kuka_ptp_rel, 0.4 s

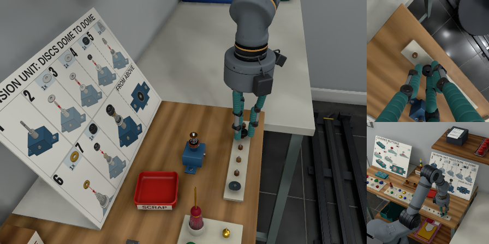R joints 33 -25 38 120 -6 26 -105, 510 -133 31, 0 0 -100, -100 0 0, 23. Torso joints 796. Camera 494 448 529, 21 -74 -63, -97 -23 -4

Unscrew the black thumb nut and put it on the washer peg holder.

PTP_REL {A1 0.03, A2 -0.05, A3 -0.16, A4 0.27, A5 0.06, A6 -0.19, A7 0.11}
GRIP(33.5)
